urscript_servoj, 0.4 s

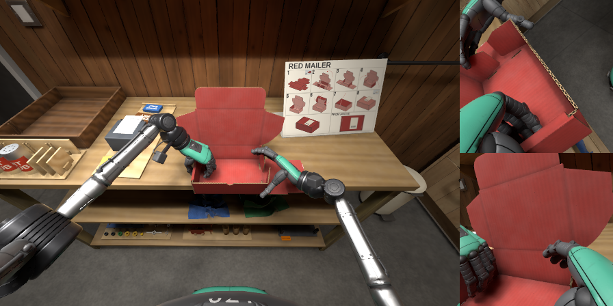R joints -5 16 -3 103 81 -47 -17, 454 -87 924, 8 84 -54, 94 12 32, 96, tips 15 -27 114, 21 120 115, 4 121 116, -13 122 112, -29 119 91. L joints 40 27 -39 83 68 -84 -60, 476 105 890, 1 13 -99, 4 99 13, 30, tips 15 -23 125, 21 -68 125, 4 -69 125, -12 -69 122, -28 -72 109. Torso joints 345. Base. Head 0 45. Camera 97 0 1402, 68 0 -73, 0 -100 0
servoj([-0.0800, 0.2722, -0.0489, 1.7940, 1.4186, -0.8238, -0.2909]) # right
rq_move(0) # right
set_thumb([0.015, -0.027, 0.114]) # right
set_index([0.021, 0.120, 0.115]) # right
set_middle([0.004, 0.121, 0.116]) # right
set_ring([-0.013, 0.122, 0.112]) # right
set_little([-0.029, 0.119, 0.091]) # right
servoj([0.6896, 0.4636, -0.6878, 1.4499, 1.1810, -1.4683, -1.0530]) # left
rq_move(175) # left
set_thumb([0.015, -0.023, 0.125]) # left
set_index([0.021, -0.068, 0.125]) # left
set_middle([0.004, -0.069, 0.125]) # left
set_ring([-0.012, -0.069, 0.122]) # left
set_little([-0.028, -0.072, 0.109]) # left
set_torso([0.345])
set_base([0.000, 0.000, 0.0000])
set_head([-0.0013, 0.7847])

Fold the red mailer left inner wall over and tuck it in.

servoj([-0.0796, 0.2721, -0.0495, 1.7917, 1.4176, -0.8254, -0.2851]) # right
set_thumb([0.016, -0.028, 0.114]) # right
set_ring([-0.014, 0.119, 0.114]) # right
set_little([-0.028, 0.122, 0.087]) # right
servoj([0.6872, 0.4673, -0.6856, 1.4468, 1.1837, -1.4666, -1.0604]) # left
rq_move(210) # left
set_thumb([0.015, -0.031, 0.124]) # left
set_index([0.021, -0.062, 0.125]) # left
set_middle([0.004, -0.062, 0.125]) # left
set_ring([-0.012, -0.061, 0.122]) # left
set_little([-0.028, -0.063, 0.109]) # left
set_base([0.000, 0.000, 0.0002])
set_head([-0.0032, 0.7847])
